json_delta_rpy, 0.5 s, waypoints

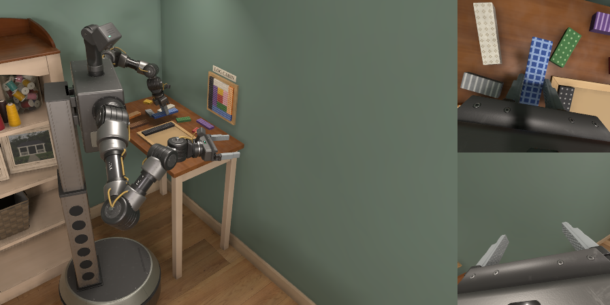R 469 -483 423, 100 -5 -7, -5 -100 -3, 110. L 468 525 64, 31 9 -95, 28 -96 0, 38. Base. Camera -68 -1647 1224, 35 76 -54, 93 -37 7

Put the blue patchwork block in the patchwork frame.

{"right": {"position": {"x": -0.5, "y": -0.3, "z": 0.1}}, "left": {"position": {"x": -40.1, "y": -91.0, "z": 18.8}, "rotation": {"roll": 0.4, "pitch": 0.2, "yaw": -30.8}, "grip": 0.23}}
